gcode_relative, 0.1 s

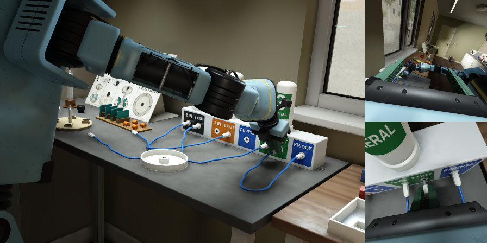R 663 -473 49, 55 -7 -83, -14 -99 -1, 13. L 431 50 578, 7 -99 -7, -100 -8 3, 110. Camera -563 -910 467, 81 52 -26, 56 -83 6

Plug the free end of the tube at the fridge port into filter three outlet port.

T1 G91 G1 X3.0 Y-0.6 Z0.0 A0.0 B0.0 C0.0 S0.0
T2 G91 G1 X0.2 Y0.0 Z0.0
